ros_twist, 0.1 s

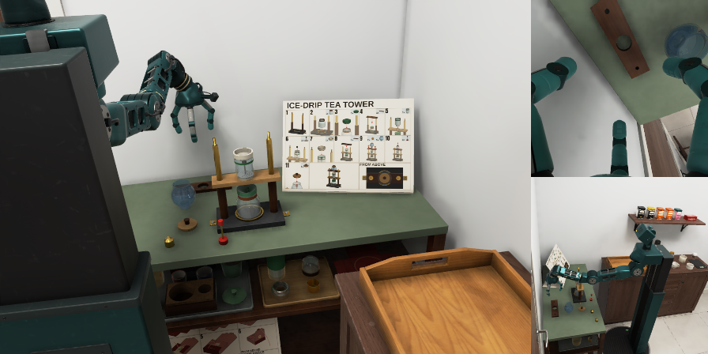R 701 -133 211, 0 0 -100, -53 85 0, 102, tips 0 -59 153, 51 30 152, -51 30 153. Base. Camera -653 -285 743, 88 -4 -47, -9 -99 -7

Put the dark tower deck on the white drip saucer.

twist: {linear: {x: 0.001, y: 0.000, z: -0.089}, angular: {x: 0.00, y: 0.00, z: 0.00}}
gripper: {position: 0.102}
thumb: {thumb_x: 0.000, thumb_y: 0.000, thumb_z: 0.000}
index: {index_x: 0.000, index_y: 0.000, index_z: 0.000}
middle: {middle_x: 0.000, middle_y: 0.000, middle_z: 0.000}
cmd_vel: {linear: {x: 0.000, y: 0.000}, angular: {z: 0.00}}
